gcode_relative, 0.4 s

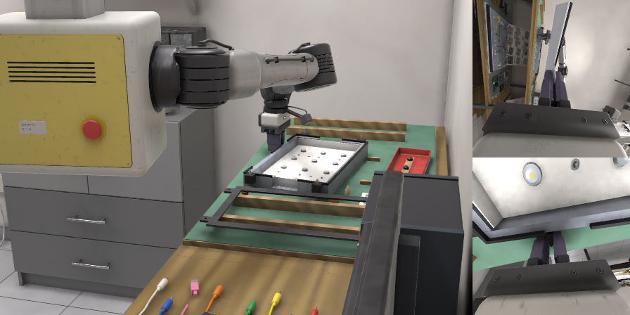R 651 -321 33, 1 0 -100, -96 30 -1, 11. L 573 290 97, 27 -96 2, 0 2 100, 2. Base. Camera -1137 -469 586, 94 14 -31, 14 -99 -2

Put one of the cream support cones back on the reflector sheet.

T1 G91 G1 X-0.5 Y-1.1 Z11.8 A0.0 B0.0 C0.0 S5.5
T2 G91 G1 X0.0 Y0.0 Z0.0 A0.0 B0.0 C0.0 S0.0
